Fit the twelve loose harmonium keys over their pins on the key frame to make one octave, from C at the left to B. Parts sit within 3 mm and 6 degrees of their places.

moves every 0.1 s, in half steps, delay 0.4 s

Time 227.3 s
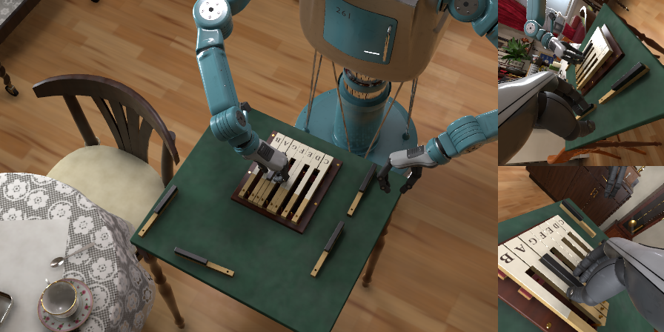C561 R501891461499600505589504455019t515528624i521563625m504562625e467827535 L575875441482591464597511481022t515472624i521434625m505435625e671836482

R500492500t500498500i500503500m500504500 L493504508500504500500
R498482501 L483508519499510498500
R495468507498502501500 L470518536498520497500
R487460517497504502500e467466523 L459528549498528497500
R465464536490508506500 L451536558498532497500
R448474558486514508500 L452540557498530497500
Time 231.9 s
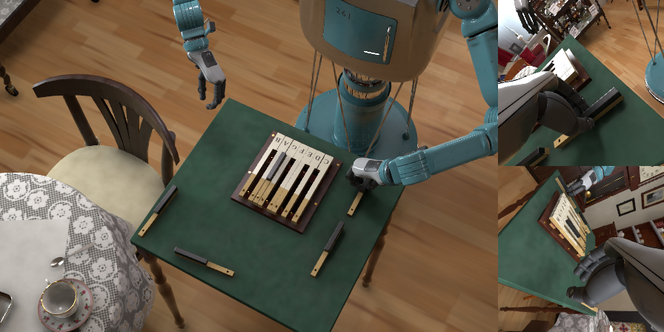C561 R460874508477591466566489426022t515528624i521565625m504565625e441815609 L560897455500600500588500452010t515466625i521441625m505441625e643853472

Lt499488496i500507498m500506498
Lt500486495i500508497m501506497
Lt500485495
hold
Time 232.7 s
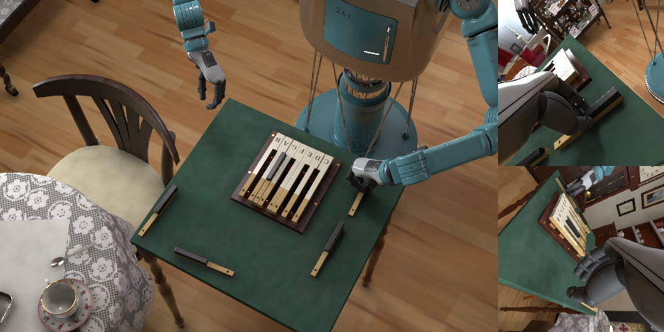C561 R460874507477591466566489426022t515528624i521565625m504565625e441815609 L560897455500600500588500452007t515465624i522443626m504443626e643853472

L475420501
R500500500 L446436503
L418466506501502502500
L397488506
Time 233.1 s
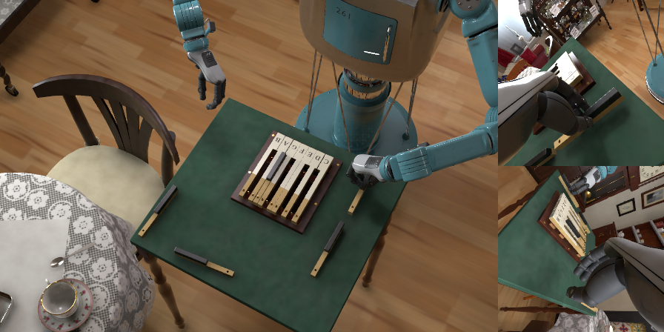C561 R460874507477591466566489426022t515528624i521565625m504565625e441815609 L560892455500600500588500452007t515465624i522443626m504443626e643851471

L388496507503502501500
L384500507501502502500
L384502507499502503500
L387502508499502503500
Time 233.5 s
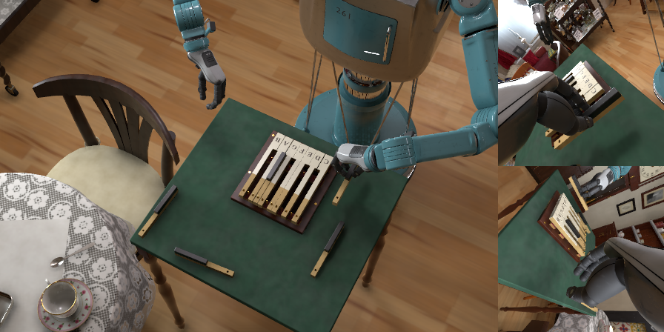C561 R460874508477591466566489426022t515528624i521565625m504565625e441815609 L547881456500600500587501451007t515465624i522443626m504443626e633849467

L395502505502502503500
L415508505
L442514503
L470514501
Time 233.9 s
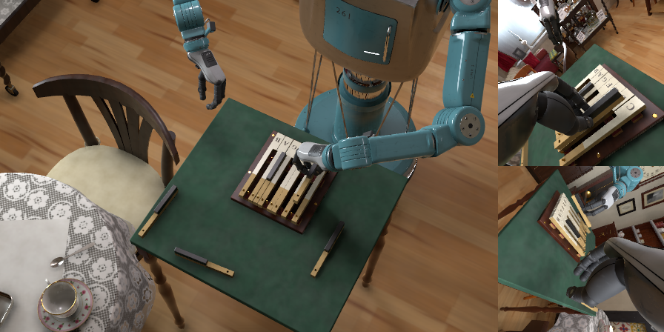C561 R460874507477591466566489426022t515528624i521565625m504565625e441815609 L523881458499600502587502450007t515465624i522443626m504443626e610848466

L488512500
hold
hold
hold
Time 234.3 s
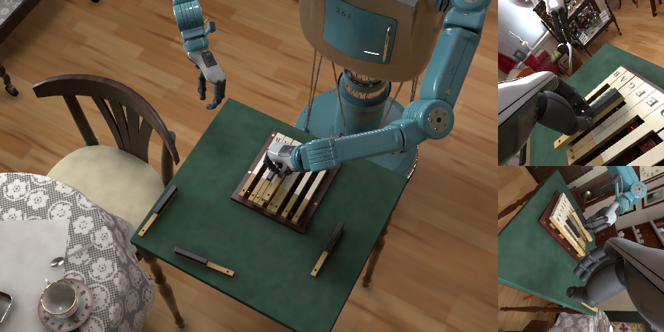C561 R460874508477591466566489426022t515528624i521565625m504565625e441815609 L507883459498600503586503449007t515465624i522443626m504443626e592845469

hold
L502504499498498501500
L502510499498496501500
L500512500
L499510498502498499500
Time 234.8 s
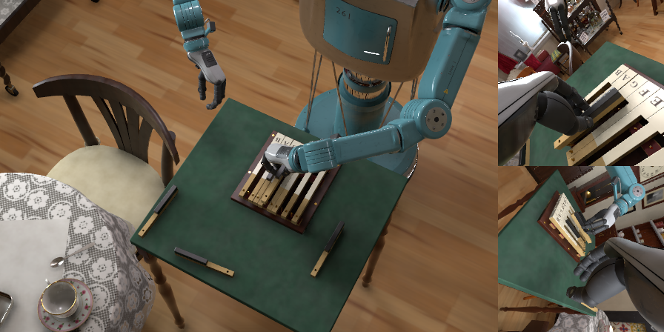C561 R460874508477591466566489426022t515528624i521565625m504565625e441815609 L506884459498600503586503449007t515465624i522443626m504443626e591845470

L499508498503500498500
L499508498
L499508498502500499500
L500510500e499494498
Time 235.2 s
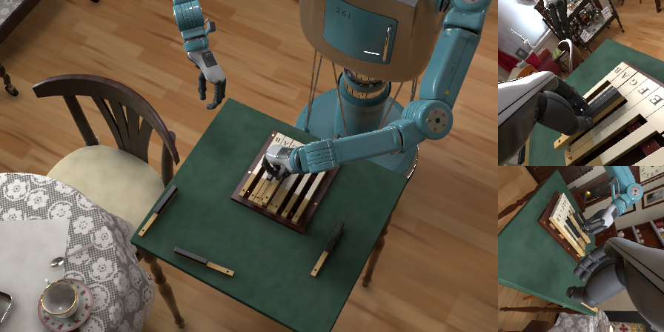C561 R460874508477591466566489426022t515528624i521565625m504565625e441815609 L507885459497600502587503451007t515465624i522443626m504443626e592846470

L501510502497500502500e509500499
L502508503490500506500
L503508505486500508500
L503506505486500508500
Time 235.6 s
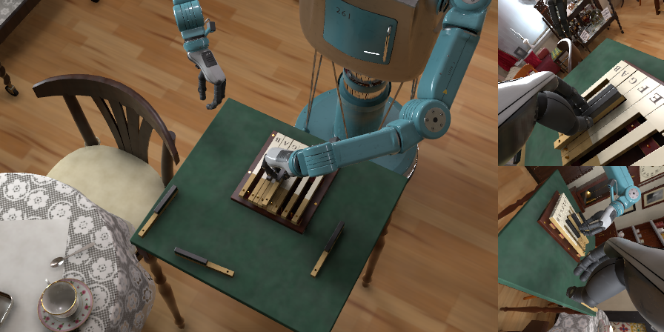C561 R460874508477591466566489426022t515528624i521565625m504565625e441815609 L506887458499600504587503451007t515465624i522443626m504443626e591846470

L502502503491500505500
L501500502
hold
hold
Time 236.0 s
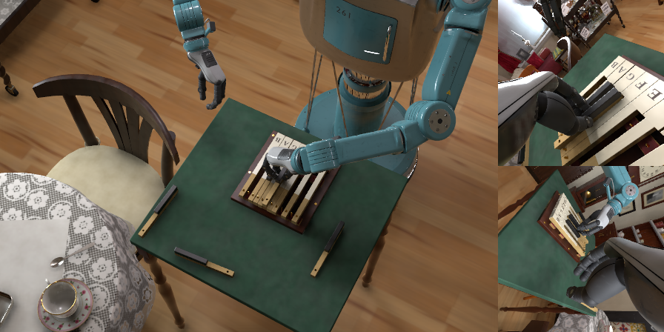C561 R460874507477591466566489426022t515528624i521565625m504565625e441815609 L507889459495600497587503451007t515465624i522443626m504443626e594848470

hold
Lt501507500i500498500m500495500
Lt501511500i500496500m500493500
Lt502513499i500496500m500492500
Lt501506500i500498500m500497500
Lt500497500i500501500m500502500
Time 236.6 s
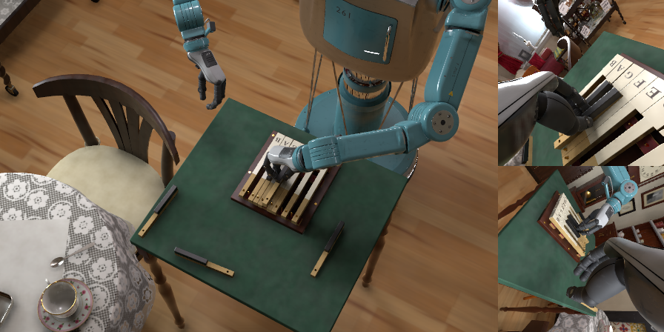C561 R460874507477591466566489426022t515528624i521565625m504565625e441815609 L507889459493600494587503451007t515465624i522443626m504443626e596849470

Lt499493501m500506501
Lt499494500
Lt499496500m500502500
Li499499500m500499499
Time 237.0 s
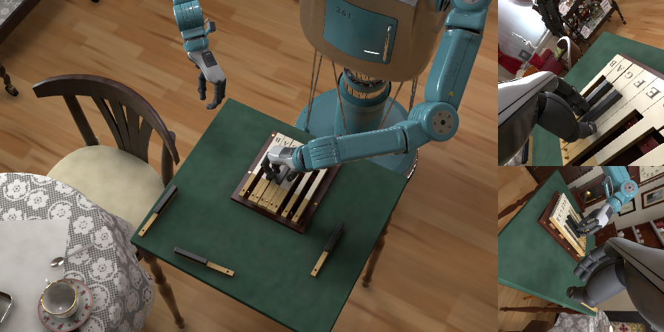C561 R460874507477591466566489426022t515528624i521565625m504565625e441815609 L507889459493600494587503451024t516476624i522439626m504436625e596849470

Lt500499500m500498499
hold
Lm500499500
hold
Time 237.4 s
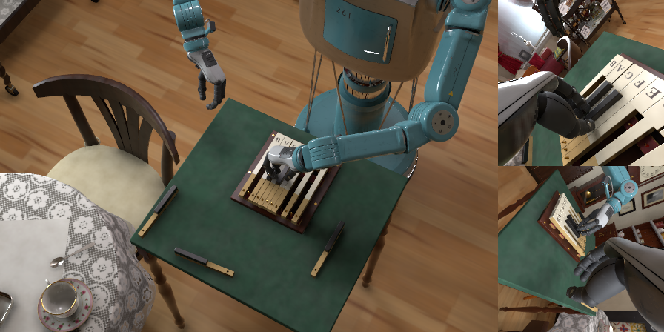C561 R460874508477591466566489426022t515528624i521565625m504565625e441815609 L507889459493600494587503451014t515470624i522441626m504442626e596849470

L500496500t500503500i500495499m500495500
L500490500
L506480499498500501500
L515472498
L536472495495500503500
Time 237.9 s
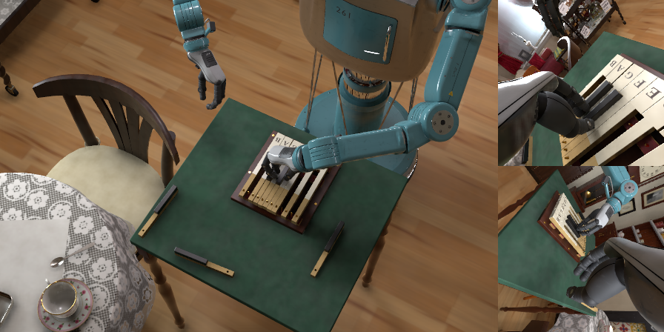C561 R460874508477591466566489426022t515528624i521565625m504565625e441815609 L507889459493600494587503451015t515469625i521440626m504439625e596849470

L568480491490500503500
L599492487489502504500
L616496484487502505500
L624498484485500506500
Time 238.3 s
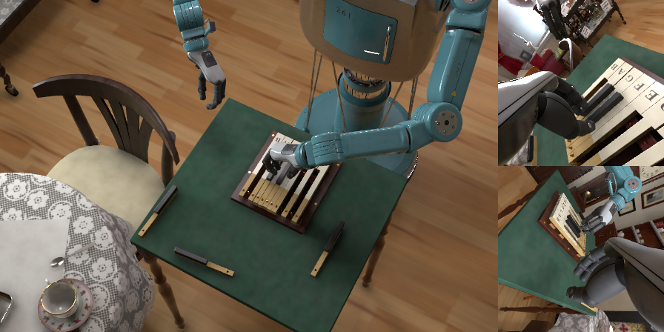C561 R460874508477591466566489426022t515528624i521565625m504565625e441815609 L509885459492599493587503451022t515472625i521435625m504435625e598848469

L626498483483500507500
L628500482485502506500
L628500482484502505500
L623500485484502505500e627460535
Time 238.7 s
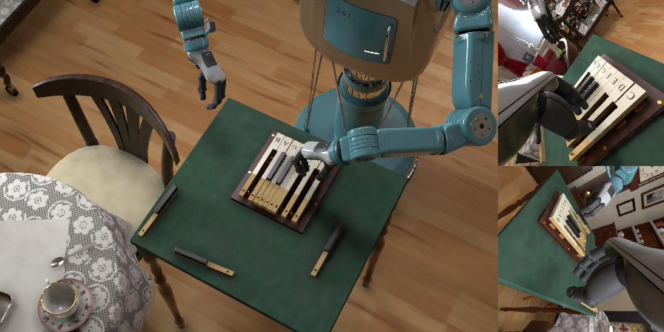C561 R460874507477591466566489426022t515528624i521565625m504565625e441815609 L529882455488598483587502450022t515472625i521435625m504435625e618850467

L616498484484502505500
L594498487489500504500
L564500491492500502500
L535500493
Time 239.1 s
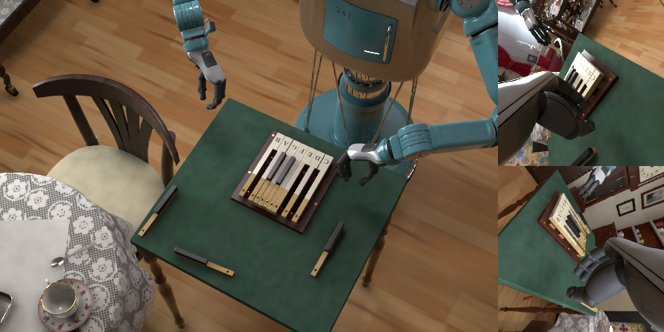C561 R460874507477591466566488426022t515528624i521565625m504565625e441815609 L556882451483594472586500449022t515472625i521435625m504435625e646848471

L514500496
hold
hold
hold
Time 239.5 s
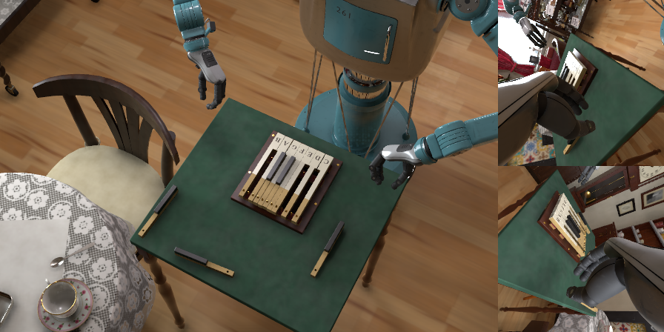C561 R460874508477591466566489426022t515528624i521565625m504565625e441815609 L573882448480591464586498449022t515472625i521435625m504435625e666839478

B501500500
B508497500
B520493500
B533488501
B544483501
B552480501
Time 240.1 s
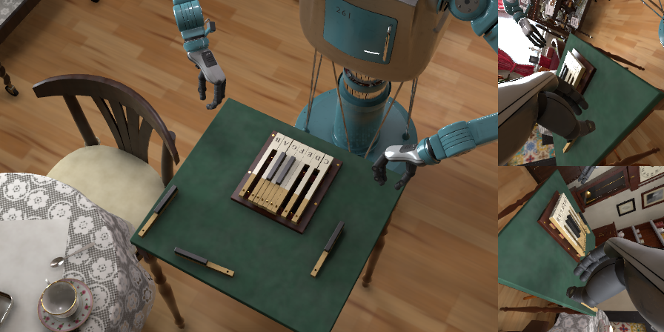C561 R460874507477591466566489426022t515528624i521565625m504565625e441815608 L574882448481591464586498449022t515472625i521435625m504435625e667838479

B555480500
B554480500
B550481501
B542484501
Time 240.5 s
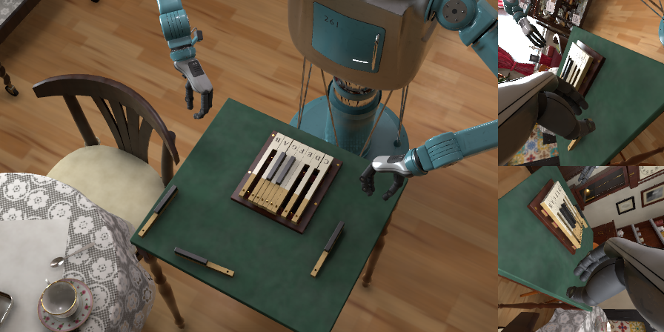C561 R450874498477591466566489426022t515528624i521565625m504565625e430815599 L564882439481591464586498449022t515472625i521435625m504435625e657838470

B531489500
B518494500
hold
hold
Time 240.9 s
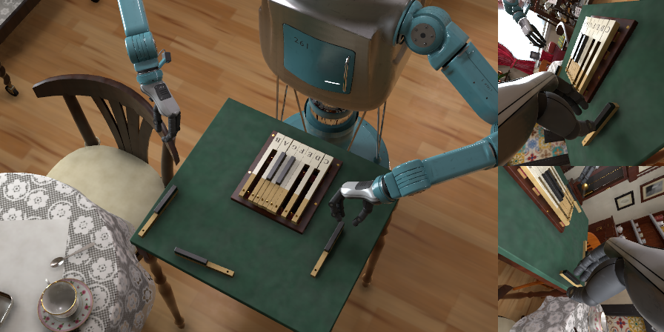C561 R430874482477591466566489426022t515528624i521565625m504565625e411815583 L544882422481591464586498449022t515472625i521435625m504435625e637838454

hold
hold
hold
hold
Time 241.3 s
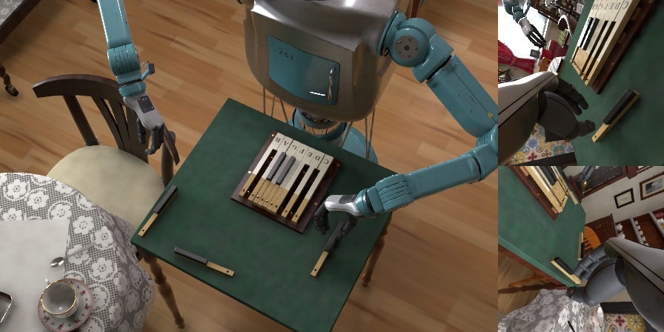C561 R422874475478591466566489426022t515528624i521565625m504565625e403815576 L537882416481592464586498449022t515472625i521435625m504435625e630838448

hold
L498510497510500494500
L495522491524500489500
L491536489532500484500
